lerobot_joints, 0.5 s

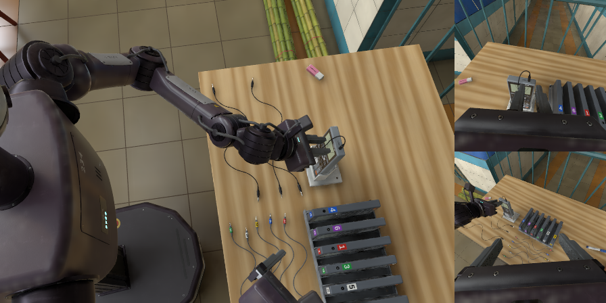R joints 1 101 35 137 -66 13 -58, 445 -231 483, 61 31 -73, 48 -88 3, 110. L joints 36 27 -56 105 10 -73 -129, 622 60 270, 82 2 -57, 2 -100 0, 19. Torso joints 831. Base. Camera 318 -222 1141, 8 35 -93, 97 -23 0
{"right_j1.pos": 1.2, "right_j2.pos": 100.6, "right_j3.pos": 34.7, "right_j4.pos": 136.6, "right_j5.pos": -66.5, "right_j6.pos": 13.0, "right_j7.pos": -57.6, "right_grip.pos": 100, "left_j1.pos": 36.0, "left_j2.pos": 26.5, "left_j3.pos": -55.6, "left_j4.pos": 105.1, "left_j5.pos": 10.0, "left_j6.pos": -73.1, "left_j7.pos": -129.1, "left_grip.pos": 18, "t1.pos": 831.0, "forward.pos": 0.0, "left.pos": 0.0, "turn_left.pos": 0.0}

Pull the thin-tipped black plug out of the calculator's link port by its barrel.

{"right_j1.pos": 1.2, "right_j2.pos": 100.6, "right_j3.pos": 34.7, "right_j4.pos": 136.6, "right_j5.pos": -66.4, "right_j6.pos": 13.0, "right_j7.pos": -57.6, "right_grip.pos": 100, "left_j1.pos": 36.3, "left_j2.pos": 25.7, "left_j3.pos": -55.4, "left_j4.pos": 103.7, "left_j5.pos": 9.5, "left_j6.pos": -73.4, "left_j7.pos": -129.0, "left_grip.pos": 18, "t1.pos": 831.0, "forward.pos": -0.3, "left.pos": 0.0, "turn_left.pos": 0.0}
